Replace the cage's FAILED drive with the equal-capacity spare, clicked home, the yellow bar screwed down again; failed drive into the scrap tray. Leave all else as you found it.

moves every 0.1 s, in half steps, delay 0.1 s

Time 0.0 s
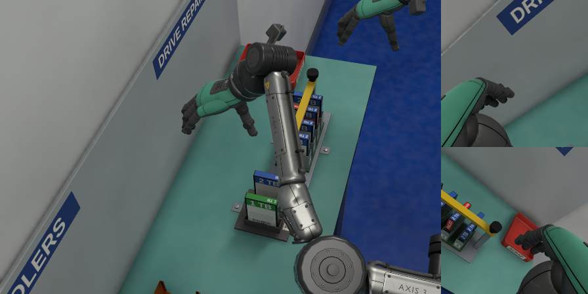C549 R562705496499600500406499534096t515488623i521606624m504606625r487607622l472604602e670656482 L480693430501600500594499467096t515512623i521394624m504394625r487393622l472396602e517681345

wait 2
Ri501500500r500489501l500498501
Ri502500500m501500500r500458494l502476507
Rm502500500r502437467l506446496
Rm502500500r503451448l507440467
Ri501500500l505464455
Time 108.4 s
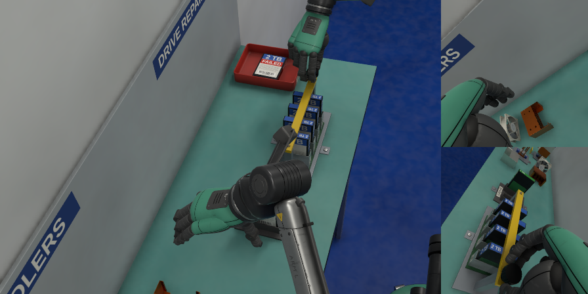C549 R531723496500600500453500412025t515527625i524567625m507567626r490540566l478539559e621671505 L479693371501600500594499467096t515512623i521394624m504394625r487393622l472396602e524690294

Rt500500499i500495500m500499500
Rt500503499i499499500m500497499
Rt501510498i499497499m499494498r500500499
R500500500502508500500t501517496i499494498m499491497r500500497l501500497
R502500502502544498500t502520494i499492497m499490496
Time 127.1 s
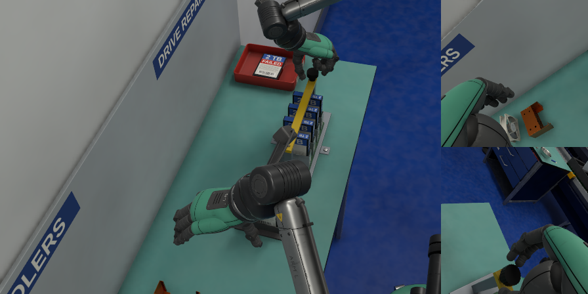C549 R531724496500600500593500536036t515521624i524572625m506572625r490540563l478540557e588654486 L479693371501600500594499467096t515512623i521394624m504394625r487393622l472396602e524690294

R502498500498386500500r500500502
R502498500498386500500l501500501
R502500500500386500500r500500501
R500500498500386502500
R500500498498386500500l500499501
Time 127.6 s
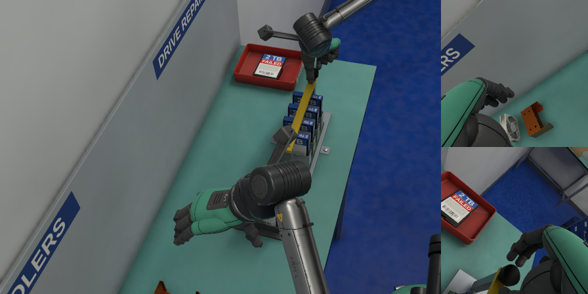C549 R531724497501600500521500598035t515522624i524572625m506572625r490540566l479540559e605650493 L479693371501600500594499467096t515512623i521394624m504394625r487393622l472396602e524690294

R500500498498388500500
R502500500500388502500
R502500500498388502500
R500500500498388500500
R500502502500392500500
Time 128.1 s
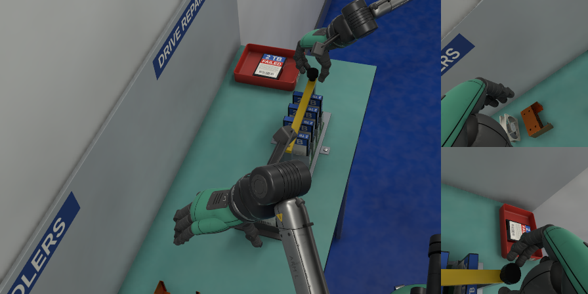C549 R532723496501600500427501569035t515522624i524572625m506572625r490540566l479539560e631666503 L479693371501600500594499467096t515512623i521394624m504394625r487393622l472396602e524690294

R500502502500398502500
R500500502498400502500
R502500502498400500500
R502500502498400500500e467476502
R502498502498396500500e449472502
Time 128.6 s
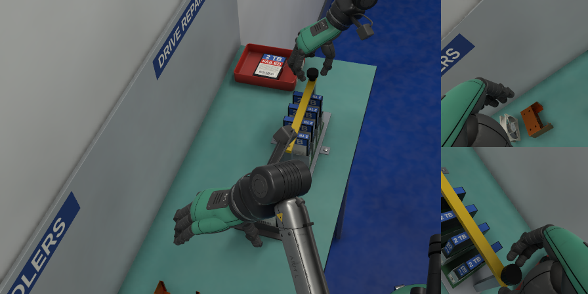C549 R532724496501600500404501474035t515522624i524572625m506572625r490540566l479539560e637677505 L479693371501600500594499467096t515512623i521394624m504394625r487393622l472396602e524690294

R502500502498390500500
R500500500498386502500
R496498497498384502500
R496498497498384502500
R498498498500384500500
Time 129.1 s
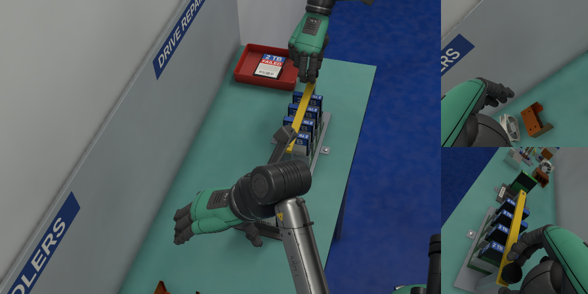C549 R532724497500600500470500405035t515522624i524572625m506572625r490540566l479539560e613668503 L479693371501600500594499467096t515512623i521394624m504394625r487393622l472396602e524689294

R500500498500384500500
R502500500500384500500
R502500500500386498500
R502498500500386498500t500502500i500499500m500499500
R502498500502384498500t500505500i500496500m500496500e450480464
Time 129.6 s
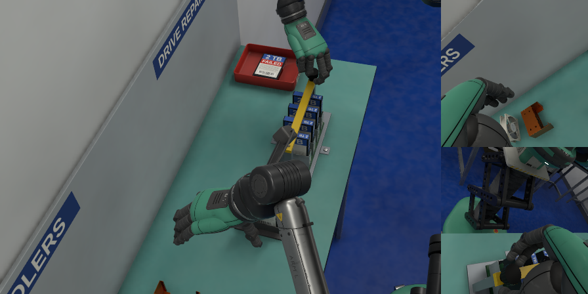C549 R531724496500600499567500425035t515522624i524572625m506572625r490540566l479539560e590667495 L479693371501600500594499467096t515512623i521394624m504394625r487393622l472396602e524689294

R500498500502388500500m500496500e466464465
R502498502502422498500t500505500i500496500m500496500
R502496502502466498500t500504500i500496500m500496500
Rt500499500i500496500m500496500
Ri500496500m500496500
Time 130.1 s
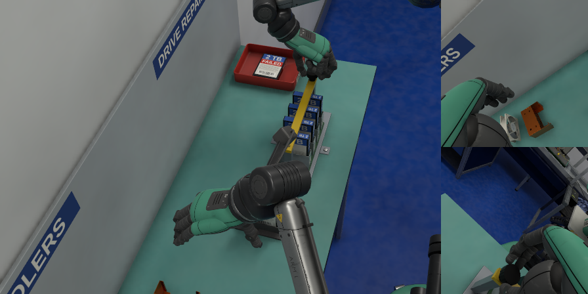C549 R531723496500600499598500482025t515526625i524567625m506567625r490540566l479539560e586663490 L479693371501600500594499467096t515512623i521394624m504394625r487393622l472396602e524690294

R502500500i500496500m500496500
Ri500496500m500501500
R500500500500516500500t500503500i500499500m500499500
R500500500500558500500t501510498i499498499m500497499r500500498l500501498
R500500502502596500500t501512497i499496498m500495498r500500497l501500497
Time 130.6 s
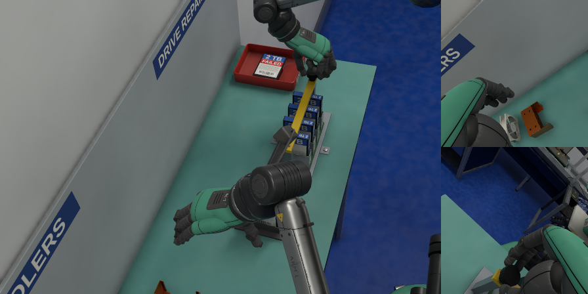C549 R532723496500600500596500473022t515526625i524563626m506564625r490540566l479539560e586663491 L479693371501600500594499467096t515512623i521394624m504394625r487393622l472396602e524690294

R500500502502612500500r500500497l501501497
R502500500500616500500t501510498i499494499m500494498r500500497l501501497
R502500500500616500500t502511498i499493499m500493498r500500497
R502500500500614500500t502512497i499493498r500500497l500500498
R502500502502614502500t502513497m500493498r500500497l500500498
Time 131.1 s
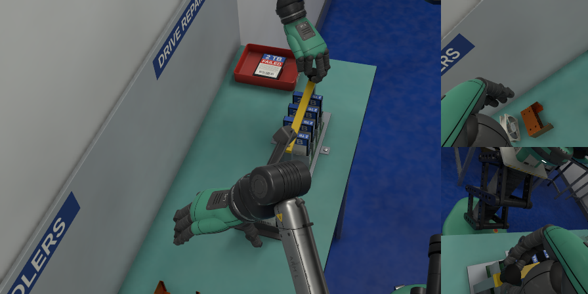C549 R531724496501600500539500408020t514528624i524563625m506564625r490540561l479540555e596666497 L479693371501600500594499467096t515512623i521394624m504394625r487393622l472396602e524690294

R502502502502616502500l500500498e614500530
R502502500502616500500t503513497i498493498r500501497l500501498
R502502500502614500500
R502502502502612500500
R502502500502608502500t502512497m499492497r499501499l500501499
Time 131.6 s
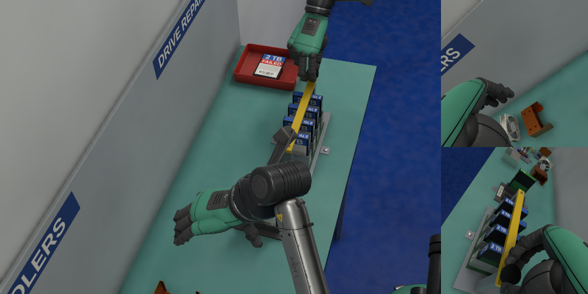C549 R531723496502600500440501420020t515528624i524563625m506564626r490541557l479541552e624667504 L479693371501600500594499467096t515512623i521394624m504394625r487393622l472396602e524690294

R502502498502602502500
R500502498502596502500e543474486
R500502500502592500500r500501499l500500499
R502500500504588499500
R502500500502586498500
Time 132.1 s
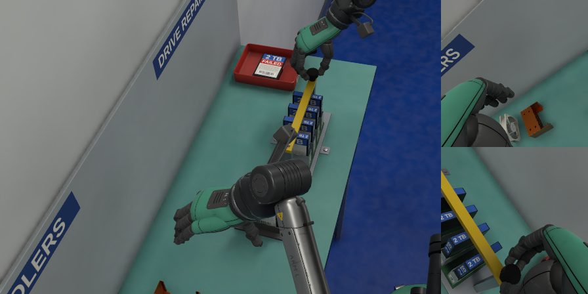C549 R531724496500600499400500506020t515528624i524563625m506563625r490542556l478542551e638658499 L479693371501600500594499467096t515512623i521394624m504394625r487393622l472396602e525689294

R502502500502586500500
R502502498502586500500e453446469
R502500500502594498500e439466478
R502500500500606498500e423486489
R502500500502612498500e411506499
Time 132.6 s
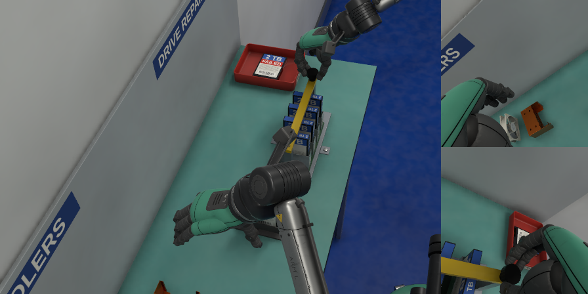C549 R531724496501600500435501576020t516528625i524563625m506563625r490543556l478542551e623643491 L479693371501600500594499467096t515512623i521394624m504394625r487393622l472396602e524690294

R502500500502614500500e405524506
R502500500502614500500e405538508
R502500500500616500500e406540500
R502500500500616500500t499513497m500494498r500501500
R502500500500614498500
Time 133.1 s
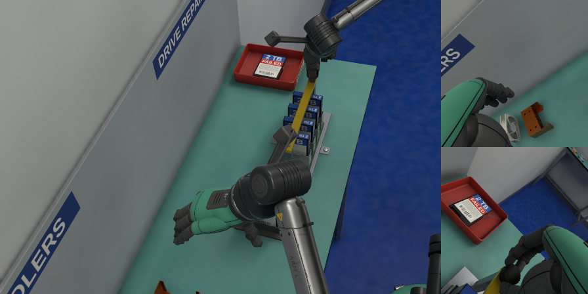C549 R531724496500600500533501594020t516528625i524563625m506563625r490543556l478542551e600651491 L479694371501600500594499467096t515512623i521394624m504394625r487393622l472396602e524690294

R502500500502614498500
R502500500502614498500
R502500500500588500500t500507498i500496499m500497499
R502500500500544500500t501500500i500501500m500499500
R502500500500512500500t501499500m500501500
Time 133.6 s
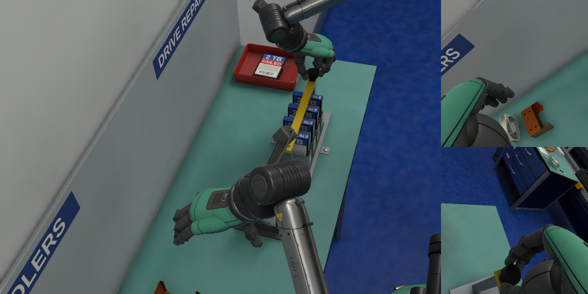C549 R531724496501600500593500536020t514528625i524563625m506563626r490543556l478542551e588654486 L479693371501600500594499467096t515512623i521394624m504394625r487393622l472396602e524690294

Rt501499500i500502500m500502500
Rt500498500i500502500m500502500
Rt500498500i500503500m500503500
Rt500494500i500507500m500507500r500498503l500499503
Rt500496500r500499503
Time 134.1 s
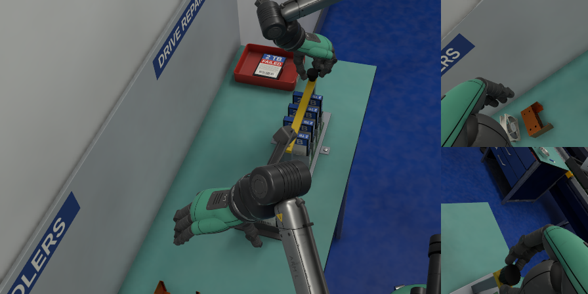C549 R531724496501600500595499531026t515524625i524566625m506566626r490543556l478542551e587655486 L479693371501600500594499467096t515512623i521394624m504394625r487393622l472396602e524690294

Rt500498500r500498506l501498506
Rr500499504l501499504
Rm501501500l500500503
Rr500500502l500500502
R500498500500476500500r500500502
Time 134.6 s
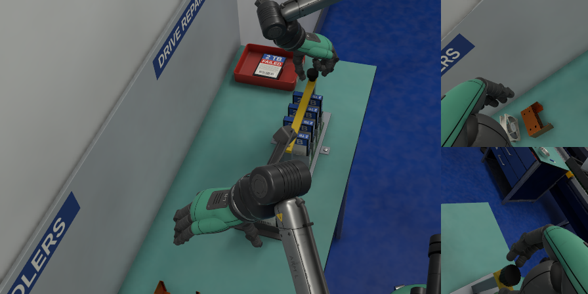C549 R531724496501600500595500531036t515521625i524572625m506572626r490541562l478540557e587655486 L479693371501600500594499467096t515512623i521394624m504394625r487393622l472396602e524690294

R500498500500432500500r500500502e528488512
R502498498500398502500r500500502l501500501
R502498498498388502500
R502500498498386500500r500499501
R500500500500386500500
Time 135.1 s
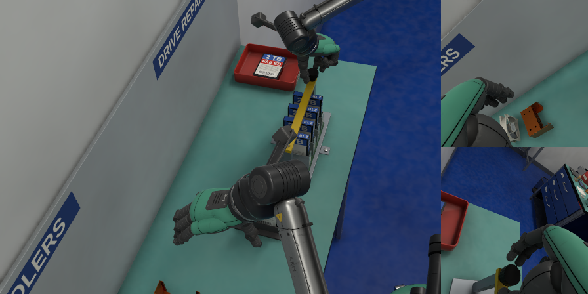C549 R532724496500600499551500586036t515521625i524572625m507573626r490541565l479539559e600651491 L479693371501600500594499467096t515512623i521394624m504394625r487393622l472396602e524690294

R500500500500386500500
R500500500498386500500
R502500498498386500500
R502500500498388502500
R500500500498388502500
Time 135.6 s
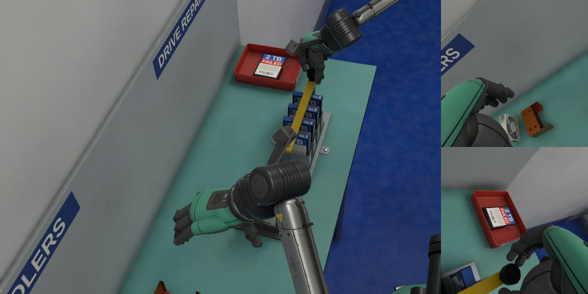C549 R531724496501600500460501592036t515521625i524572625m507573626r490540566l479540559e621657500 L479693371501600500594499467096t515512623i521394624m504394625r487393622l472396602e524690294

R500500500498390502500
R500502500500392502500
R500502502500396502500
R502500502500400500500
R502498502498402500500
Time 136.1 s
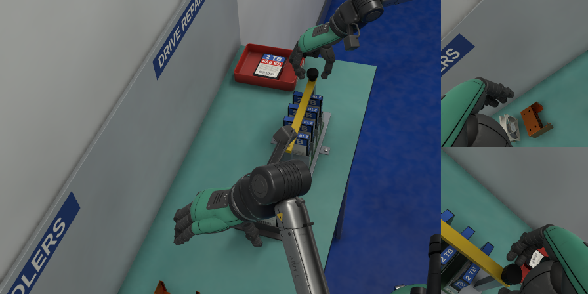C549 R531724496500600500400500509036t515521625i524572625m507573626r490540566l479540559e639679505 L479693371501600500594499467096t515512623i521394624m504394625r487393622l472396602e524690294

R502500502498400500500e467476502
R501500504500396500500e447470502
R500500502498390500500
R498498500498386502500
R498498498498384502500
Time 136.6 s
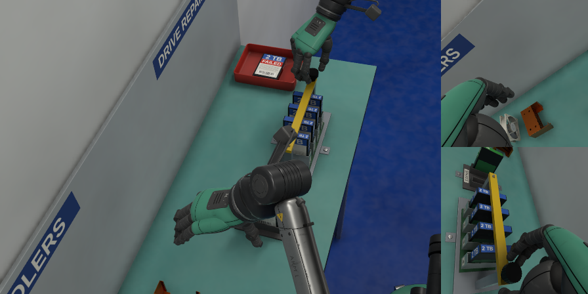C549 R532724497501600501426501432036t515521625i524572625m507573626r490540566l479540559e629673505 L479693371501600500594499467096t515512623i521394624m504394625r487393622l472396602e524690294

R500500498498384500500
R500500498498384500500
R500500498498384500500
R500498500500384500500
R500498500500384498500
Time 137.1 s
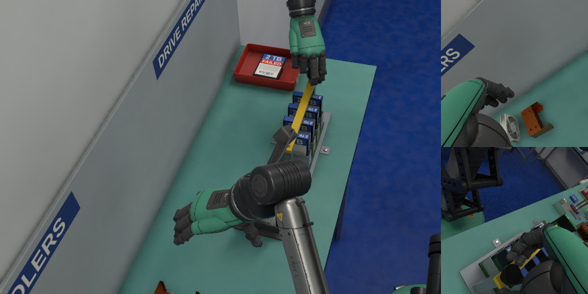C549 R531724496500600499531499405036t515521625i524572625m507573626r490540566l479540559e597668498 L479693371501600500594499467096t515512623i521394624m504394625r487393622l472396602e524690294

R500498500500386498500t500503500i500498500m500497500
R502500500502386498500t500507500i500495500m500494500e452480464
R502500500502388500500i500495500m500494500e470466468
R502496502502422498500t500506500i500495500m500494500
R502498502502466498500t500501500i500495500m500494500
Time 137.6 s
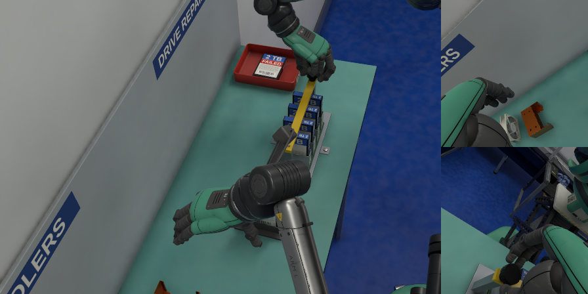C549 R531724496500600499597500475025t515526625i524567625m507567626r490540566l479540559e586663490 L479693371501600500594499467096t515512623i521394624m504394625r487393622l472396602e524690294

Ri500495500m500494499
Rm500499499
R502498502502502500500t501508498i499498499m500497498
R500500502502530500500t501514497i499497499m499495498r500501498l500500498
R500500500500566500500t502517495i499495498m499493497r500500497
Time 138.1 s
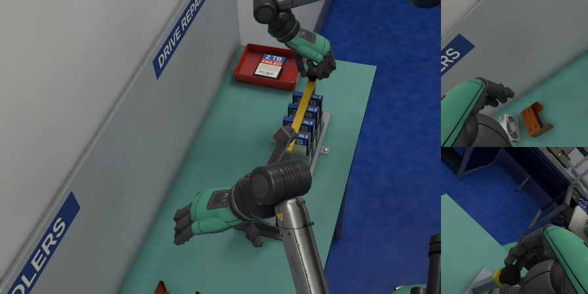C549 R532724496500600500598500482022t515526625i524563626m507563625r490540566l479540559e586663490 L479693371501600500594499467096t515512623i521394624m504394625r487393622l472396602e524690294

R502498500500586500500t502515496r500500497l501500497
R502498500500590500500i499494498r500500497
R502498500502592500500r500500497l501501498
R502498500502592500500r500500497l500500498
R502498500500592500500
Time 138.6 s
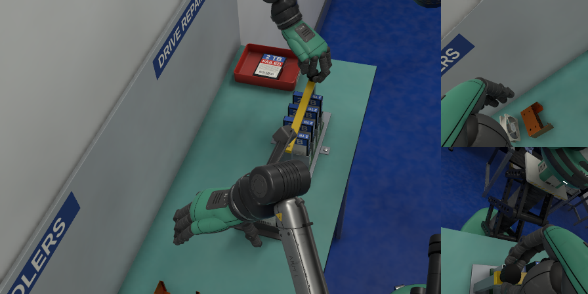C549 R531724496501600501556500417020t514528624i524564625m506563625r490540561l479540555e594666496 L479693371501600500594499467096t515512623i521394624m504394625r487393622l472396602e524690294

R502500500500592502500r500501497l500500498
R502500500502592502500e584496529
R502498500502592500500
R502500500500592500500r499501498l500501498
R502500500500592502500
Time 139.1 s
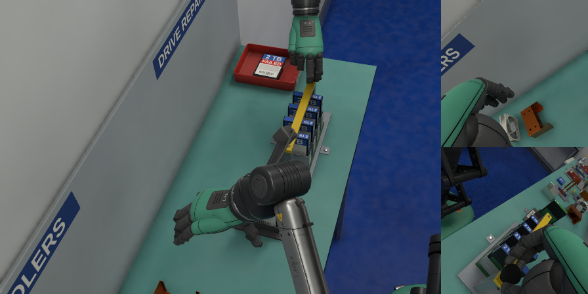C549 R531724496501600500485501401020t514528624i524564625m506564625r490541558l479540553e610665502 L479693371501600500594499467096t515512623i521394624m504394625r487393622l472396602e524690294

R502500500502592502500
R502500500502592500500r500502499l500501499
R502500500502592500500
R500500500502592500500e564516498
R500500498504592501500
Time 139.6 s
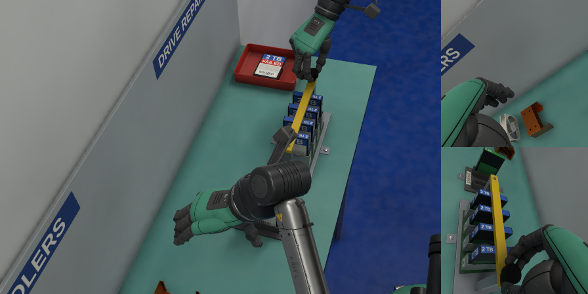C549 R531724497501600499417501445020t514529624i524564625m506564625r490543556l478542551e632670505 L479693371501600500594499467096t515512623i521394624m504394625r487393622l472396602e524690294

R500498498504592501500
R500498500502590500500
R500498500500590500500
R502498500502590500500
R502498500502592500500t506513497i498493498m500491497
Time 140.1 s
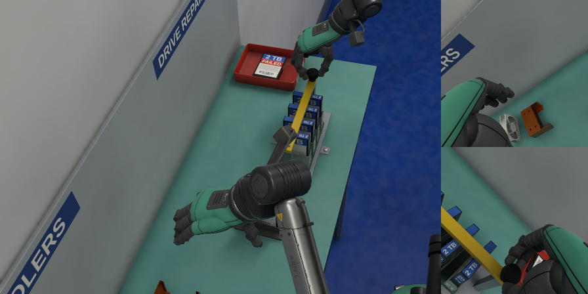C549 R531724496501600500405501531020t512529624i524564625m506565625r490543555l478542550e636656498 L479693371501600500594499467096t515512623i521394624m504394625r487393622l472396602e524690294

R500498500500594500500
R500498500500594500500
R500498500502594500500t509513497e417464474
R498498498502592500500e420498493
R497498495500566500500t511513497i498492498m500496499e442512503
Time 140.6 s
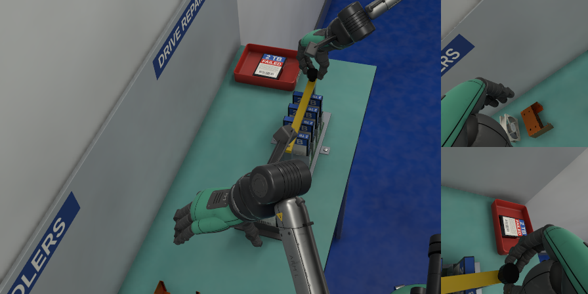C549 R532724497500600501458499591017t509530624i524564625m506561624r490543555l478542550e618644492 L479693371501600500594499467096t515512623i521394624m504394625r487393622l472396602e524690294

R495498495498530500500
hold
hold
Rt509508498i499494498m500499499
Rt502501500i500498500m500499500
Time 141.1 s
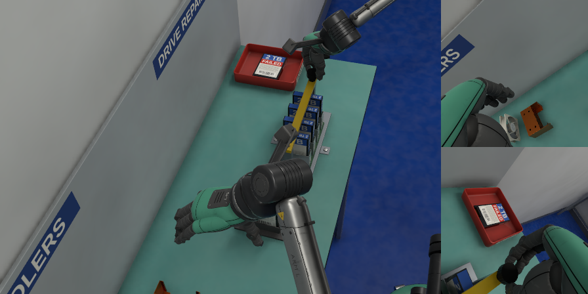C549 R532724497501600501478500598015t508531624i523564625m506560624r490543555l478542550e615645492 L479693371501600500594499467096t515512623i521394624m504394625r487393622l472396602e524690294

Rt500499500i500501500m500501500
Rt501498500i500501500m500501500
Rt502498500i500502500m500502500
Rt502498500i500502500m500502500
Rt503493501i500506500m500509500r500499502l500499501
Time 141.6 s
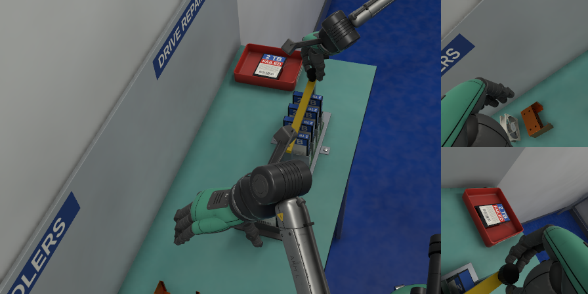C549 R532724496501600500479500598022t508528624i524567626m506563625r490543555l478542550e614645492 L479693371501600500594499467096t515512623i521394624m504394625r487393622l472396602e524690294

Rt506491501i500507500m500511500r500496504l501498505
Rt505494501i500504500m500510500r500499505l500499504
Rt504498500m500503500r500499503l501498504
R502498500t502499500i500502500m500501501r500501505l501499504
R502494500500494500500t501494500i500507500m500505501l501499504
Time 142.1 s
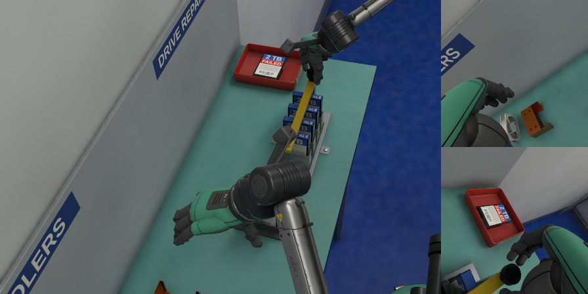C549 R531724496501600500478500598038t514521624i524573626m506574625r490541562l479539556e614645492 L479693371501600500594499467096t515512623i521394624m504394625r487393622l472396602e524690294

R502486500500488500500m500506500
R500476500500478500500r500500502
R500468500500470500500t501498500l500500501
R500464500500466500500r500499501
R502462500500464500500r500499501
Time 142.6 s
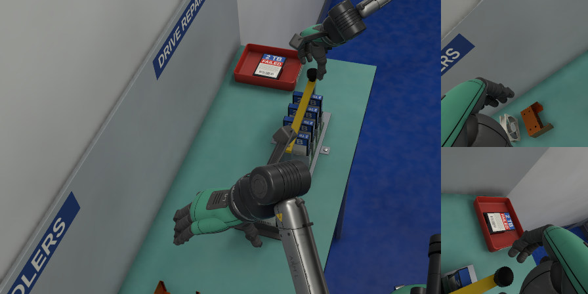C549 R531718496501600500461500592050t515515625i524579626m506580625r490541565l479539559e620646493 L479693371501600500594499467096t515512623i521394624m504394625r487393622l472396602e524690294

R500460500500464500500
R500458500498466502500
R500458500498466502500
R500460500500466500500
R500462500500468500500
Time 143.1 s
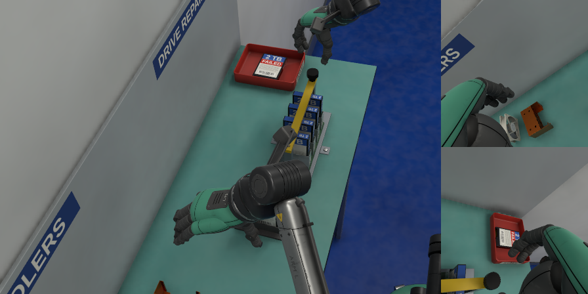C549 R531707497500600500432500573050t515514625i524579626m506580625r490540566l479539560e632652497 L479693371501600500594499467096t515512623i521394624m504394625r487393622l472396602e524690294

R500466500500472500500
R500476500500478500500
R500486500500488500500
R500494500500494500500
hold
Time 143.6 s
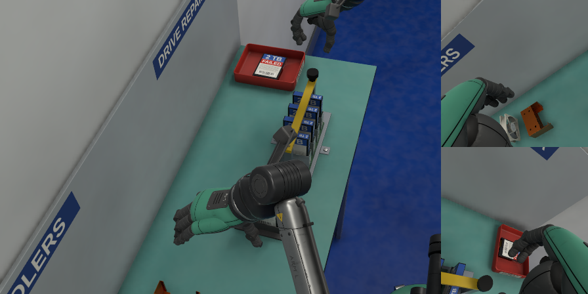C549 R531701497500600500421500561050t515514625i524579626m506580625r490540566l479539560e635655498 L479693371501600500594499467096t515512623i521394624m504394625r487393622l472396602e524690294

hold
hold
hold
hold
hold
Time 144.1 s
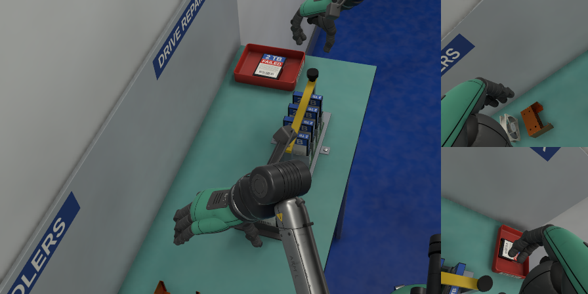C549 R531701496500600500421500561050t515514625i524579626m506580625r490540566l479539560e635655498 L479693371501600500594499467096t515512623i521394624m504394625r487393622l472396602e524690294

hold
hold
hold
hold
hold
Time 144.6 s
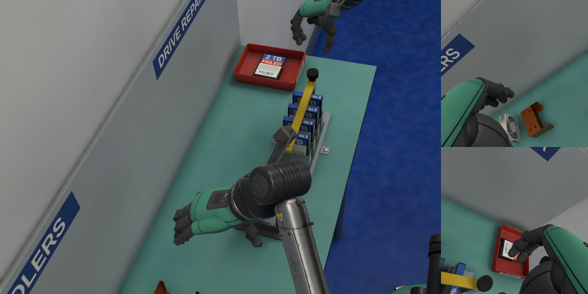C549 R531701496500600500421500561050t515514625i524579626m506580625r490540566l479539560e635655498 L479693371501600500594499467096t515512623i521394624m504394625r487393622l472396602e524690294

done
